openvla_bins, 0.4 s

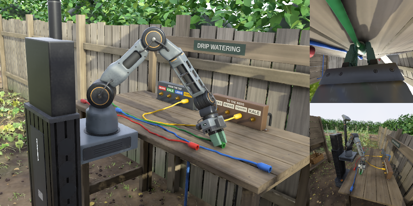R 271 163 1245, 32 93 -19, 77 -13 63, 25. Base. Camera 484, 4 -97 -25

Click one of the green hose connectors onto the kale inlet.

129 118 126 128 127 128 2 128 128 128
